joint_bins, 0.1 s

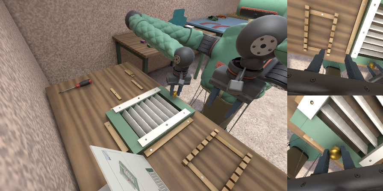R joints 108 36 -97 128 -76 84 -151, 550 -31 77, 0 0 -100, 88 -47 0, 28. L joints 126 52 -103 117 116 -94 69, 630 218 238, 0 0 -100, 9 -100 0, 51. Torso joints 464. Camera 990 320 532, -42 -62 -67, -84 54 3

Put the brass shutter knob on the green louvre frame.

127 128 128 128 127 128 128 0 128 128 128 128 128 128 128 117 128
